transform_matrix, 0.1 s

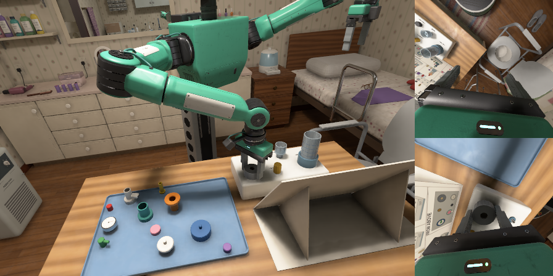R 567 -269 97, 0 0 -100, -100 -4 0, 52. L 597 213 414, 0 0 -100, 0 100 0, 110. Base. Camera 927 -697 579, -69 49 -53, 62 78 -8
right matrix: 0.038 -0.999 -0.002 0.567 -0.999 -0.038 0.000 -0.269 0.000 0.002 -1.000 0.097; gripper: 0.052
left matrix: -1.000 0.000 -0.002 0.597 0.000 1.000 0.000 0.213 0.002 0.000 -1.000 0.414; gripper: 0.110
base: 0.000 0.000 0.000

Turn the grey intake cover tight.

right matrix: -0.133 -0.991 -0.003 0.568 -0.991 0.133 0.001 -0.269 0.000 0.003 -1.000 0.098; gripper: 0.067
left matrix: -1.000 0.000 0.000 0.597 0.000 1.000 0.000 0.213 0.000 0.000 -1.000 0.414
